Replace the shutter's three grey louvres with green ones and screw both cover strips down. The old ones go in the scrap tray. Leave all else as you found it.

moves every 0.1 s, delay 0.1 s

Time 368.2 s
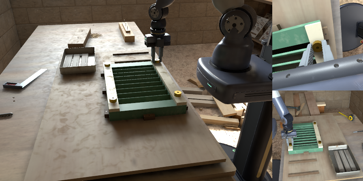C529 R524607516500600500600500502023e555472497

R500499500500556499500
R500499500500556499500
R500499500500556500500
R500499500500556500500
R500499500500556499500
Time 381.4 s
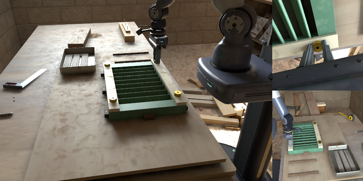C529 R524607516500600500498500600023e554472497

R501499500500556499500
R501500500500557499500
R501500500500556499500
R501499500500555499500
R501499500500556499500
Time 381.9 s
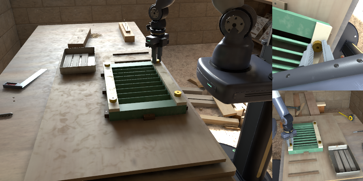C529 R524607516500600500585500552023e554472497

R501499500501556499500
R501499500501555499500
R501500500500557499500
R501500500500556499500
R501499500500556499500
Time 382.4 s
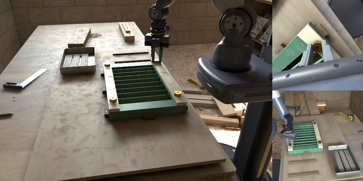C529 R524608516500600500588500452023e554472497

R500499500500555499500
R500499500500556499500
R500500500500556499500
R500500500500556499500
R500500500500552499500
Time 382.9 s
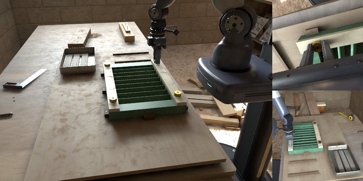C529 R524608516500600500503500400023e554472497

R500500500500533500500
hold
R500499500500502500500
hold
hold
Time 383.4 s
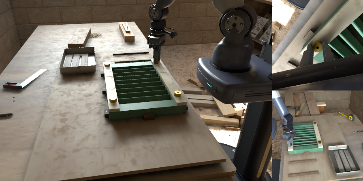C529 R524608516500600500464500407023e554472497

R500499500500500500510
hold
hold
hold
R501500500500496500500
R501500500500478500500
